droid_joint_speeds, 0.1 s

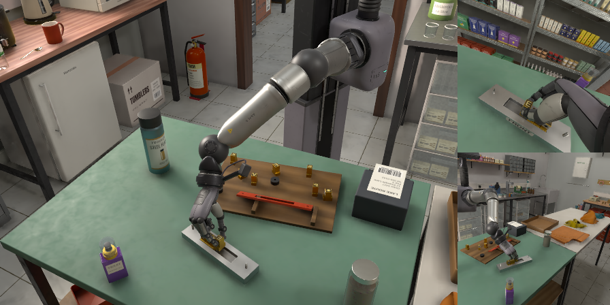R joints 130 57 -74 64 -82 44 133, 238 -754 52, 48 6 -88, 12 -99 0, 5, tips 13 26 105, 14 50 106, 6 37 54, -8 36 48. Torso joints 679. Base. Camera 752 -1101 749, -64 49 -59, 63 77 -5

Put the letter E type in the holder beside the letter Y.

[0.00, -0.03, 0.00, 0.08, 0.05, -0.09, 0.03, 1.00, 0.000, 0.000, 0.000, 0.000, 0.000, 0.000, 0.000, 0.000, 0.000, 0.000, 0.000, 0.000, 0.000, 0.000, 0.000, 0.00]
